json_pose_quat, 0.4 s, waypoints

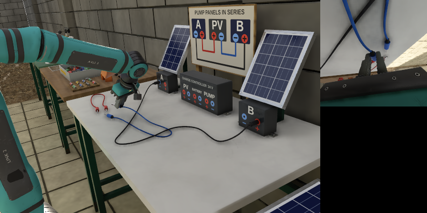R 478 256 51, -20 54 -82, -94 -35 0, 15. Camera 116 -856 459, 42 84 -35, 87 -48 -10
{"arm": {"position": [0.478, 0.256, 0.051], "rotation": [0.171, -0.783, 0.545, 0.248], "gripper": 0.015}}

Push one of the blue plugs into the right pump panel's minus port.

{"arm": {"position": [0.514, 0.186, 0.079], "rotation": [0.206, -0.692, 0.657, 0.218], "gripper": 0.000}}
